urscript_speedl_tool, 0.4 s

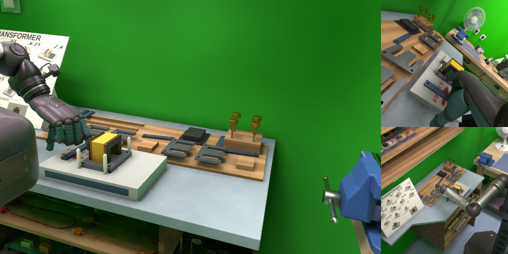R -262 319 670, 7 100 -2, 95 -7 -30, 72, tips 15 -12 123, 15 106 123, 6 44 75, -10 40 66, -22 39 60. Base. Camera 361, 2 34 94, 100 -6 0

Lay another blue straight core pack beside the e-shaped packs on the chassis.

speedl(in_tool([0.001, -0.007, 0.002, 0.00, 0.00, 0.00]), a=5)
rq_move(62)
set_thumb([0.000, 0.000, 0.000])
set_index([0.000, 0.000, 0.000])
set_middle([0.000, 0.000, 0.000])
set_ring([0.000, 0.000, 0.000])
set_little([0.000, 0.000, 0.000])
set_base([0.000, 0.000, 0.000])
